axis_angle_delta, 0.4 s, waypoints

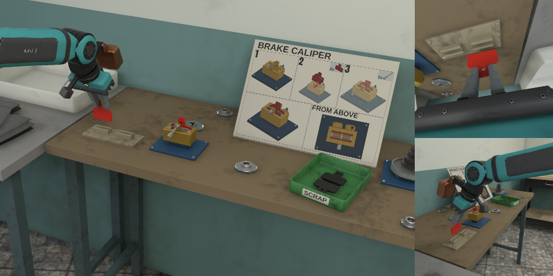R 590 -207 102, 45 -15 -88, 31 95 0, 19. Camera -722 -552 699, 89 2 -46, 5 -100 5

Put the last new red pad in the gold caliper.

position: -2.5 -10.0 4.9; rotation: -0.17 -0.94 -0.30 1.2; gripper: 0.0
